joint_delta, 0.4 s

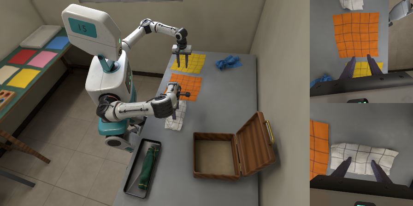R joints 110 18 -124 108 101 -59 99, 395 -69 15, 0 0 -100, -32 -95 0, 79. L joints 101 49 -95 95 97 -93 -62, 489 262 138, 0 0 -100, -95 30 0, 45. Torso joints 312. Base. Camera 380 -800 1052, -9 63 -77, 99 -3 -15

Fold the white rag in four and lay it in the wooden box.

R497499498499497502501492 L500500500499500500499500 B500500500
